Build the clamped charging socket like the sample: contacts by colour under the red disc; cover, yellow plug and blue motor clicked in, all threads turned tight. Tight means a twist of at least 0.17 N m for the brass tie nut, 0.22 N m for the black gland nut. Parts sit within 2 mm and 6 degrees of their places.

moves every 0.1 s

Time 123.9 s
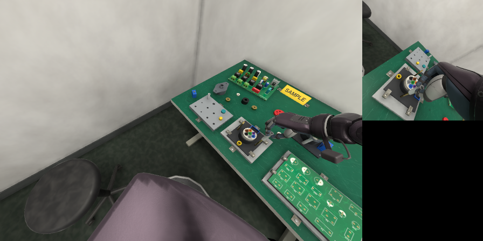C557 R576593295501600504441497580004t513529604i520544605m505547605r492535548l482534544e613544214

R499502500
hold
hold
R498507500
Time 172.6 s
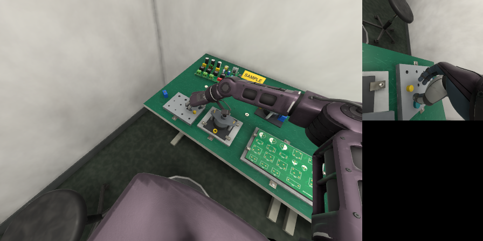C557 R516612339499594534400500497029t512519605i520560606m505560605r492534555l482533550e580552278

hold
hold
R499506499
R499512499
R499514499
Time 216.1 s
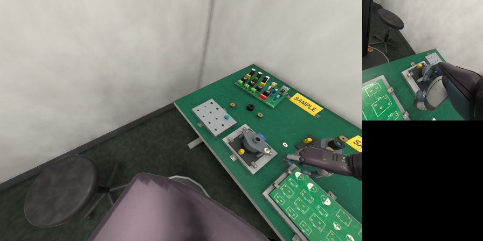C557 R586598269501600500422500563015t514520590i515559591m505536562r492534555l482532550e610548194

B500500422
B500500424
B500500428
B500500436
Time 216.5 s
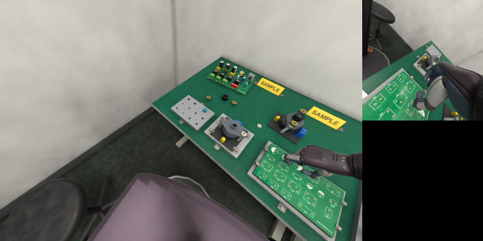C557 R586598269501600500422500563015t514520590i515559591m505536562r492534555l482532550e610548194

B500500446
B500500459
B500500473
B500500488
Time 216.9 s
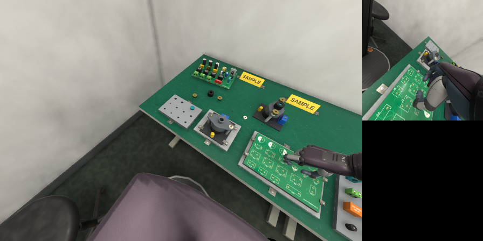C557 R586598269501600500422500563015t514520590i515559591m505536562r492534555l482532550e609548191

hold
hold
R498500511500503500500t499499500i499501500 B500500500
R497500522500507500500
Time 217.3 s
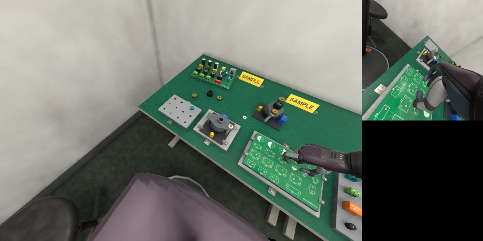C557 R586598271501600500424500565015t514520590i514559591m505536562r492534555l482532550e609548192

R495501536500512500500t500499500
R494501546500516500500
R493501552500518500500
R493501555500520500500
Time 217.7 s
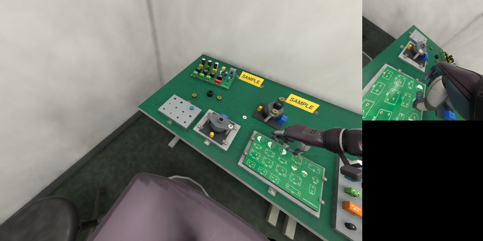C557 R584598289500600499440501580016t514519590i514559591m505536562r492534555l482532550e612546206

R493501556501520500500e501489549
R493501557501520500500
R493501557501520499500
R492502556501521499500
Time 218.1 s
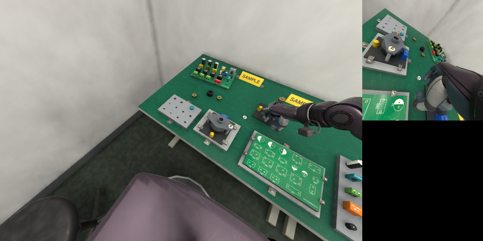C557 R581599312500600499464501593016t514519590i514559591m505536562r492534555l482532550e612541227

R493504555501521500500
R493510553501520500500
R495524542501518500500
R496537528501515499500
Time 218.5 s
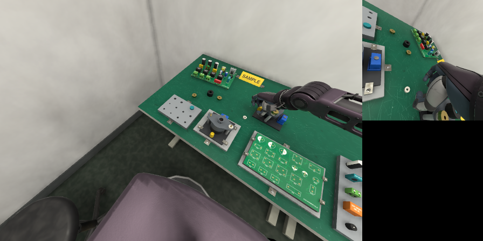C557 R579606331499600499490501599016t514519590i514559591m505536562r492534555l482532550e606543246

R499540513501509499500e492519519
R499535504
R500526500
R499518499
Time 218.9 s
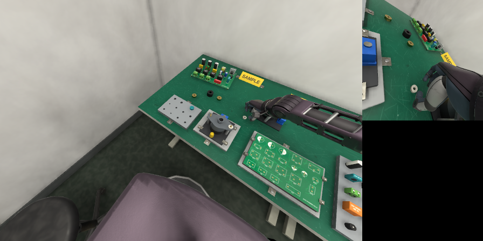C557 R579619333500600500495500600016t514519590i514559591m505536562r492534555l482532550e604550252

R499508500
hold
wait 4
R500499499
hold
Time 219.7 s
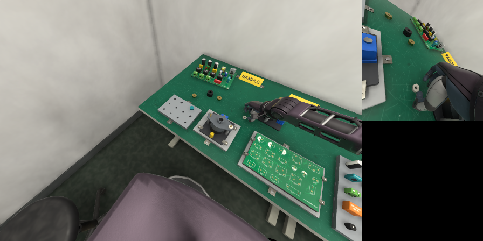C557 R579620333500600500495500600016t514519590i514559591m505536562r492534555l482532550e604552252

R499499499
hold
hold
R498505500
R496511500
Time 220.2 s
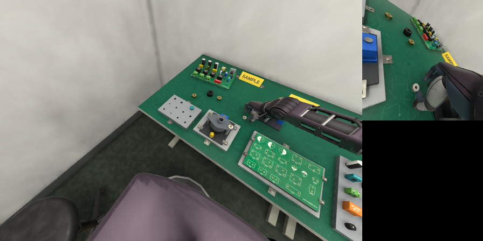C557 R579621333500600500495500600016t514519590i514559591m505536562r492534555l482532550e604552252

R496513500
R497509500
R499505500
hold
